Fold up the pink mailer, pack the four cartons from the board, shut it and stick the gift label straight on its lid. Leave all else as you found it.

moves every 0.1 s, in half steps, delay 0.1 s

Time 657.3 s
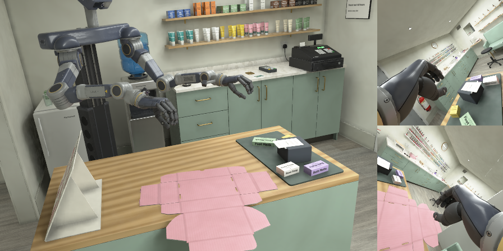C521 R477606528544584469578447467022t515528624i521565626m504566626r488566622l473568609e359583574 L560608614556571457444571543022t515472624i521435626m504434625r488434622l472432609e457605696

R566508511494520473500 L497498503
R558508507495520476500
R541510505496516483500
R514510505
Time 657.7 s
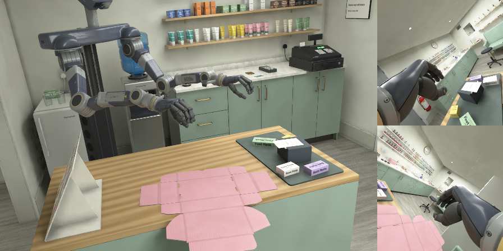C521 R493606529556573459560431459022t515528624i521565626m504566626r488566622l473568609e376598588 L560608614556571457444571543023t515472624i521434626m504434625r488434622l472432609e457605696

hold
R496498499
hold
R497498500
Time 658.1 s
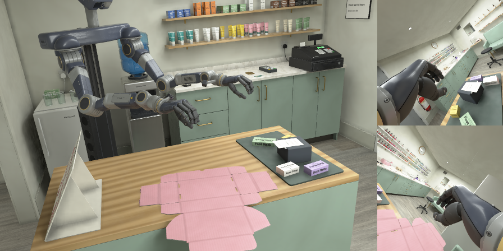C521 R496607530556571457556429457022t515528624i521565626m504566626r488566622l473568609e380600592 L560608614556571457444571543023t515472624i521434626m504434625r488434622l472432609e457605696

hold
hold
R494498500 L496496504
hold
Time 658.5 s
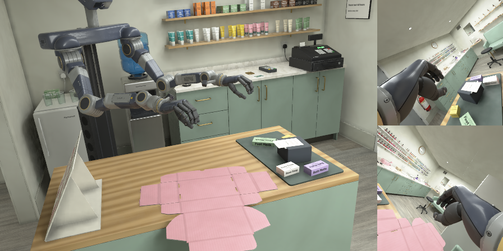C521 R496607529556571457556429457022t515528624i521565626m504566626r488566622l473568609e380600592 L560608614556571457444571543023t515472624i521434626m504434625r488434622l472432609e457605696

hold
hold
hold
B500501498
B502507493
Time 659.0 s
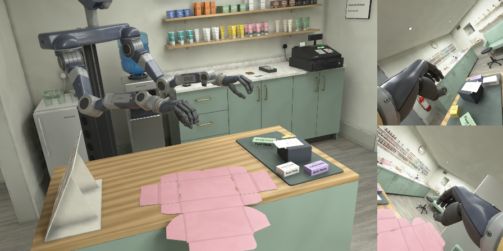C521 R495607529556571457556429457022t515528624i521565626m504566626r488566622l473568609e380600592 L560608615556571457444571543023t515472624i521434626m504434625r488434622l472432609e457605696

B505515486
B508523479
B510530472
B512536465
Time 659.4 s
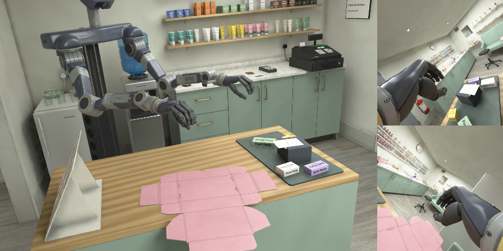C521 R493607527554571455554429455022t515528624i521565626m504566626r488566622l473568609e381600595 L561607610555571455446571545023t515472624i521434626m504434625r488434622l472432609e462605696

B515542459
B517548454
B519553449
B520557445
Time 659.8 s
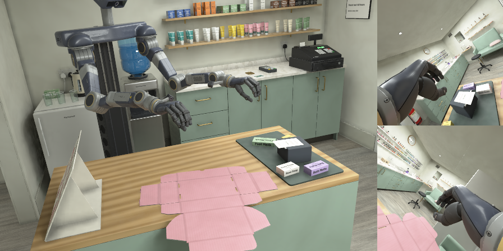C521 R488607523548571449549429449022t515528624i521565626m504566626r488566622l473568609e385600604 L566607597549571449452571551023t515472624i521434626m504434625r488434622l472432609e478605694

B522560442
B523563440
B524565438
B524565437
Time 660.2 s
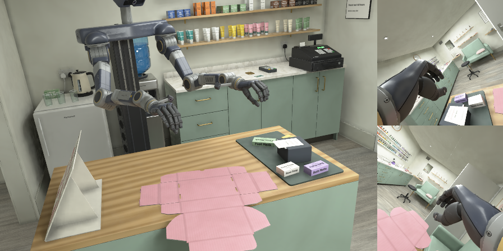C521 R480607518539571441539429441022t515528624i521565626m504566626r488566622l473568609e392600616 L569607577539571441461571559023t515472624i521434626m504434625r488434622l472432609e500605688

B524564437
B523563438
B523562440
B522559443
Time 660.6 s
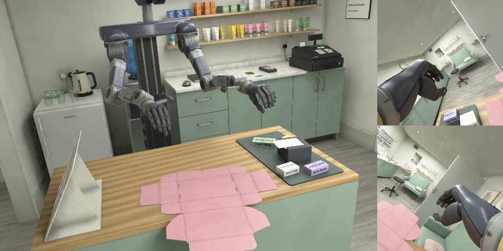C521 R470607514526571434527429434022t515528624i521565626m504566626r488566622l473568609e402600628 L569608555527571434473571565023t515472624i521434626m504434625r488434622l472432609e522605678

B520555447
B518551451
B516546456
B513540462
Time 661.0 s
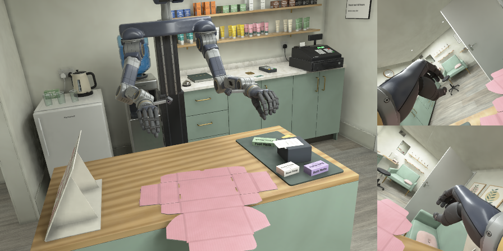C521 R461607513515571431516429431022t515528624i521565626m504566626r488566622l473568609e413600635 L566608536515571431484571569023t515472624i521434626m504434625r488434622l472432609e539605665

B511533468
B509526474
B506519482
B503512489
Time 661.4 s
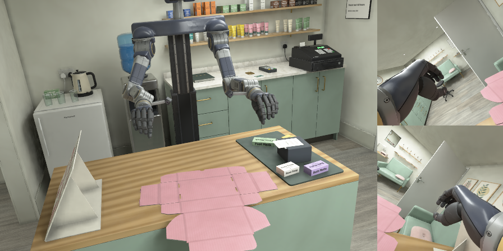C521 R455607512508571430509429430022t515528624i521565626m504566626r488566622l473568609e420600640 L562608525508571430492571570023t515472624i521434626m504434625r488434622l472432609e548606656

hold
hold
hold
hold
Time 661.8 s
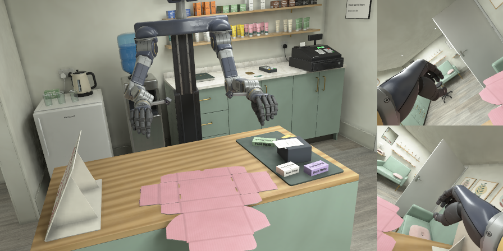C521 R454607513506571430507429430022t515528624i521565626m504566626r488566622l473568609e421600640 L561608523507571430493571570023t515472624i521434626m504434625r488434622l472432609e550606654

hold
hold
hold
hold
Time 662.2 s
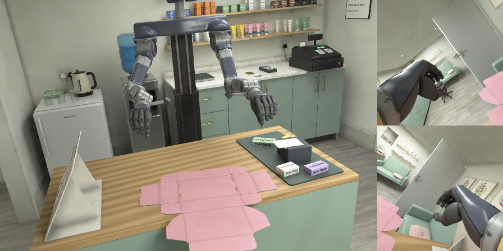C521 R454607513507571430507429430022t515528624i521565626m504566626r488566622l473568609e421600640 L560608523507571430493571570023t515472624i521434626m504434625r488434622l472432609e550605654

hold
hold
hold
R500504503e504502496 L500504503e501502496
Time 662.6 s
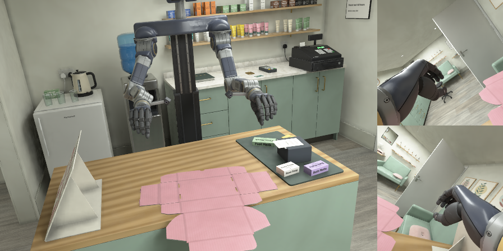C521 R454607513507571430507429430022t515528624i521565626m504566626r488566622l473568609e421600640 L560607523507571429493571570023t515472624i521434626m504434625r488434622l472432609e550605654

R500514503e504514496 L500514503e501512496
R500526503e504524496 L500526503e501524496
R500536503e503532497 L500536503e501532496
R500544503e506538497 L500544503e500536497
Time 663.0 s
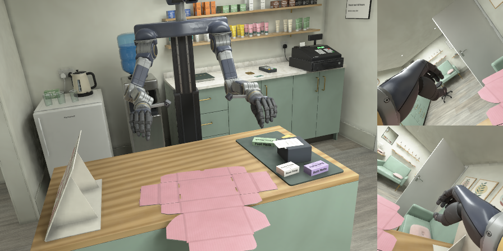C521 R454611513507571430507429430022t515528624i521565626m504566626r488566622l473568609e421604640 L560611523507571430493571570023t515472624i521434626m504434625r488434622l472432609e550609654

R500548503e508542500 L500548503e500538497
R500546503e507540498 L500546503e500538497
R502540504e504538496 L500540503e500536497
R500536503e503536497 L499538504e501536496
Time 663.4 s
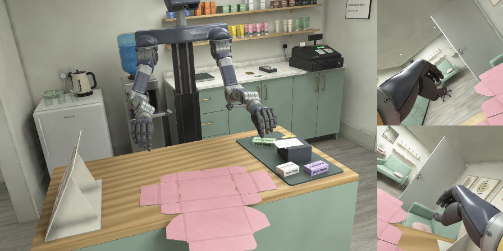C521 R454622513507571430507429429022t515528624i521565626m504566626r488566622l473568609e422613641 L560622523507571430493571570023t515472624i521434626m504434625r488434622l472432609e550618655

R500534503e503536497 L499534504e501536496
R500536503e503536497 L500536503e501536496
R500538503e503538497 L500538503e501536496
R500540503e503538497 L500542503e501536496
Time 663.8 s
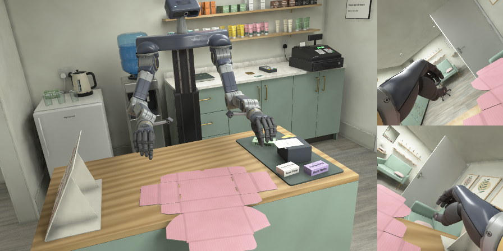C521 R454630513507571430507429430022t515528624i521565626m504566626r488566622l473568609e422622641 L560630523507571430493571570023t515472624i521434626m504434625r488434622l472432609e550627655

R500538503e503538497 L500538503e500536494
R499538504e503538497 L500536503e500536494
R499538504e503538497 L500536503e501536496
R500538503e503536497 L500538503e501536496
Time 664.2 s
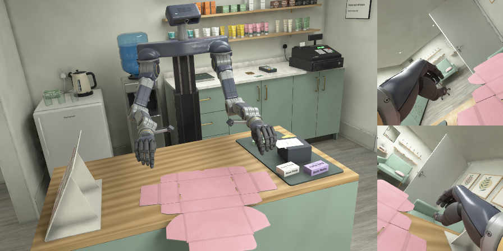C521 R454640513507571430507429430022t515528624i521565626m504566626r488566622l473568609e422631641 L560640523507571430493571570023t515472624i521434626m504434625r488434622l472432609e550636655

R500538503e504536496 L500540503e500536497
R500536503e504536496 L500536503e500536497
R500536503e503536497 L499536501e500536497
R500536503e503536497 L499538501e501536496
